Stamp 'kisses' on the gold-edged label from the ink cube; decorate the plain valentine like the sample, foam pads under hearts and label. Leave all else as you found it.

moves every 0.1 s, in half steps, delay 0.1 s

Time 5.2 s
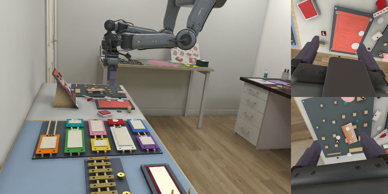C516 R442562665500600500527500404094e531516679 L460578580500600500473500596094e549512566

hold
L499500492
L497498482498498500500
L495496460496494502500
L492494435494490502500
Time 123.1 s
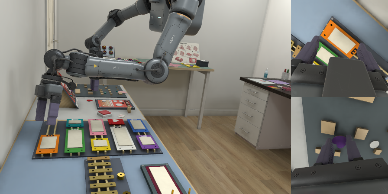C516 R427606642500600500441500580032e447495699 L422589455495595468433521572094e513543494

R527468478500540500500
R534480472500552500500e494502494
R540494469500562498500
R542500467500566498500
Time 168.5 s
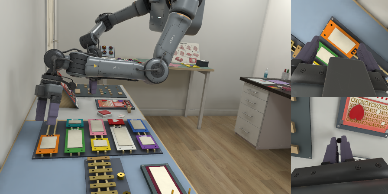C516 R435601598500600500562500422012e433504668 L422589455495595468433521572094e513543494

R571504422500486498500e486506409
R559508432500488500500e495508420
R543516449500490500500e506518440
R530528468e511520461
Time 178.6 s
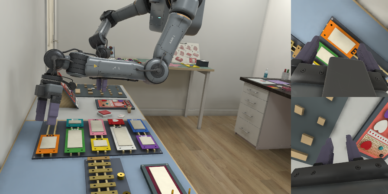C516 R441601621500600500582500442032e437498685 L422589455495595468433521572094e513543494

R449500603500488500500
R451500603500486500500
R453500603500486500500
R453500599500486500500
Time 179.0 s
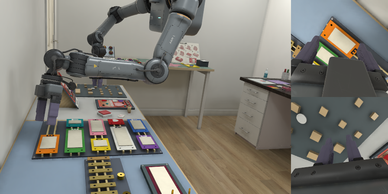C516 R431601641500600500586500449032e446490701 L422589455495595468433521572094e513543494

R456506587500488500500
R465512572502490500500
R479512549
R488510529500496500500
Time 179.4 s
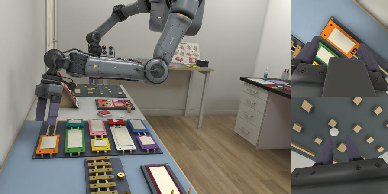C516 R421602662500600500591500458032e453486709 L422589455495595468433521572094e513543494

R493506514
hold
hold
hold
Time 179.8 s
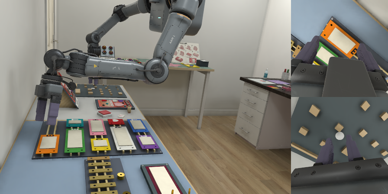C516 R420603665500600500591500459032e454486710 L422589455495595468433521572094e513543494

R500512500e492500493
R500526500
R500532498
R502530498
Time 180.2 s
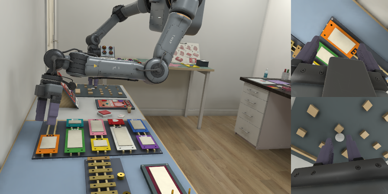C516 R420606665500600500591500459032e453486708 L422589455495595468433521572094e513543494

R500522500
R500514502
R500506500
hold
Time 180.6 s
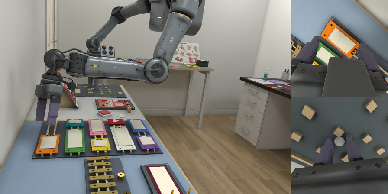C516 R420612665500600500591500459032e452489707 L422589455495595468433521572094e513543494

hold
hold
R500500500500500500484
hold
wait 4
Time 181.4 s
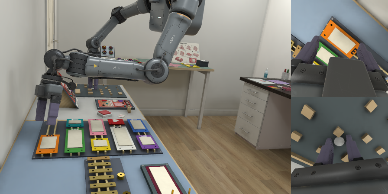C516 R420612665500600500591500459032e452489706 L422589455495595468433521572094e513543494

hold
hold
R500498500
R500490500
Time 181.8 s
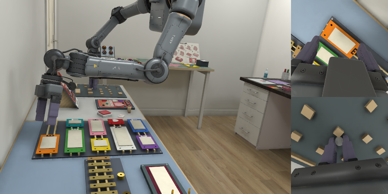C516 R420612665500600500591500459019e452489706 L422589455495595468433521572094e513543494

R500478500
R507468492
R516462477
R529464456
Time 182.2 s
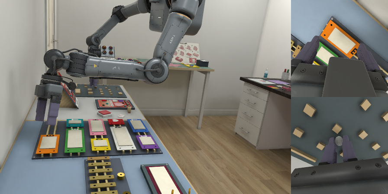C516 R421607664500600500591500459018e453487708 L422589455495595468433521572094e513543494

R542470437
R555482417e477508478
R564496404e464520462
R569500398e459530451
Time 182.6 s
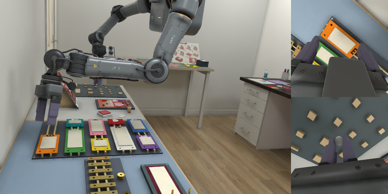C516 R431601648500600500591500459018e451487706 L423589455495595468433521572094e513543494

R571502398e456536439
R569502400e455540427
R569500400e455542415
R569500398
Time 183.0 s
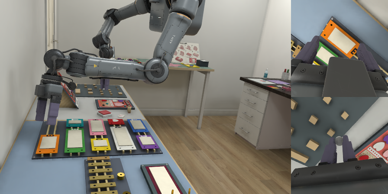C516 R447601625500600500591500459018e441495693 L422589455495595468433521572094e513543494

R569500398
R569500398
R568502402e480542376
R560504412e482522377
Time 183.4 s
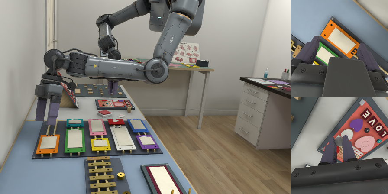C516 R462601603500600500591500459018e434505670 L422589455495595468433521572094e513543494

R547510429e491512395
R533520452e502516432
R522530473
R509530489
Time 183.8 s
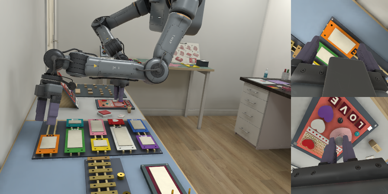C516 R472604589500600500591500459018e432510647 L422589454495595468433521572094e513543494

R500524498
R498516500
R500510502
R502506500
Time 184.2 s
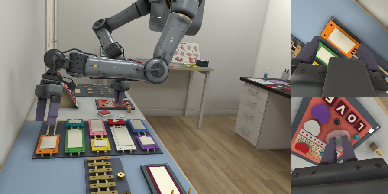C516 R472609588500600500591500459018e434513646 L422589455495595468433521572094e513543494

R500502500
hold
hold
R500500500500500500520
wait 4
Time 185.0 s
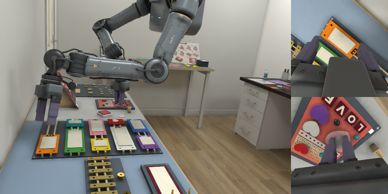C516 R472610588500600500591500459021e434514646 L422589455495595468433521572094e513543494

hold
R498494500
R498484500
R500474494
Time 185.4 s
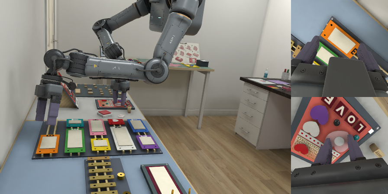C516 R472609588500600500591500459038e434513646 L423589455495595468433521572094e513543494

R505466482500498500500e488480471
R511468461500494500500e484470439
R512476437500490500500e492470413
R516488413500486500500e503470390
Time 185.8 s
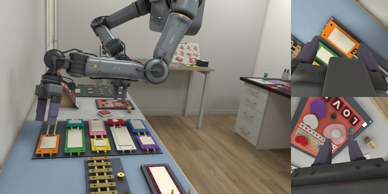C516 R473602584500600500592500461038e431509640 L422589455495595468433521572094e513543494

R521496393500484500500e518480381
R523504393500484500500e533498394
R522514405500484500500e538506414
R515518429500488500500
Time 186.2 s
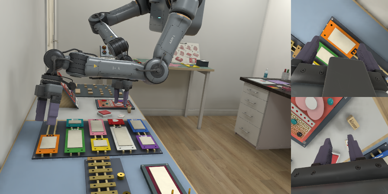C516 R477601565500600500596500470038e435505616 L422589455495595468433521572094e513543494

R507514454500492500500
R504508476
R503502492
hold
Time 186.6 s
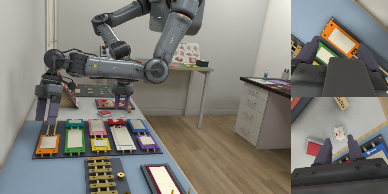C516 R480604551500600501598500478038e441506606 L422589455495595468433521572094e513543494

hold
hold
R498518500
R498534500
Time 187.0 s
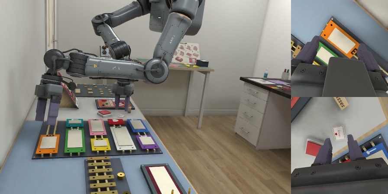C516 R480605551500600500598500478038e441507606 L422589455495595468433521572094e513543494

R500536500
R500530500
R500522500
R500514500
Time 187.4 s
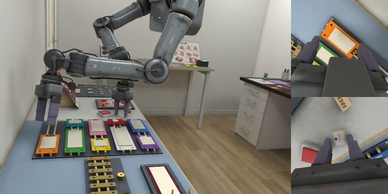C516 R479612551500600500598500478038e443510606 L422589455495595468433521572094e513543494

hold
hold
R500502500500500500486
hold
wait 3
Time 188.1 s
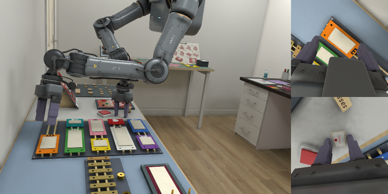C516 R479613551500600500598500478038e443511606 L422589455495595468433521572094e513543494

hold
hold
R498502502500500500493
R498502502500500500504
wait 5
R498502502494500502500
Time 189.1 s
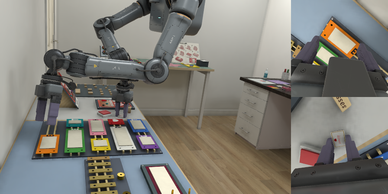C516 R480613551500600500598500478030e443511606 L423589455495595468433521572094e513543494

R498502502490500503500
R498502502488500503500
R498502502488500503500
R498502502496500500500
